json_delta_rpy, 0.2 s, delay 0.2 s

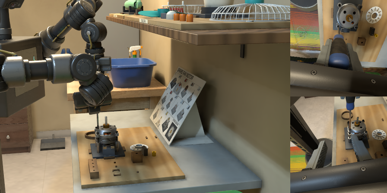R 459 -244 240, -34 81 -47, 90 43 7, 52. L 445 -100 264, 0 0 -100, 98 18 0, 29. Base. Camera 822 -1457 558, -14 96 -22, 99 14 -1

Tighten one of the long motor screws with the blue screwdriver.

{"right": {"position": {"x": 0.3, "y": 0.8, "z": -0.1}}, "left": {"position": {"x": -0.6, "y": 0.6, "z": -0.3}, "grip": 0.00}}
